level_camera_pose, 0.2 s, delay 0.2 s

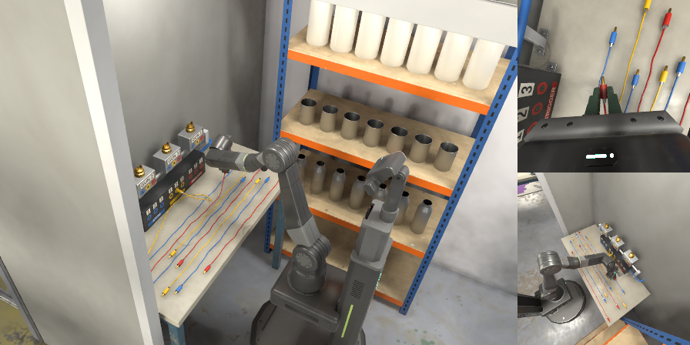R -91 1383 1597, 6 93 37, 99 0 -15, 12. Base. Camera 2256, 3 66 75, 100 -4 0
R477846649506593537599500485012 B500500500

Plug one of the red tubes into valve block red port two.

R472845647494593537599500516000
